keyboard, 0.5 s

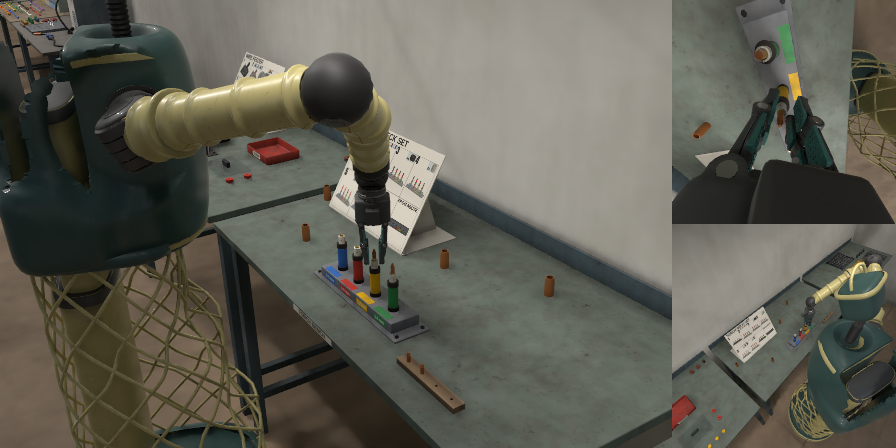R 47 799 1520, 0 100 0, -100 0 2, 22. Base. Camera 957, -2 43 90, 100 5 0

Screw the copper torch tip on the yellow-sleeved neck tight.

> d10 f1 w6 q54
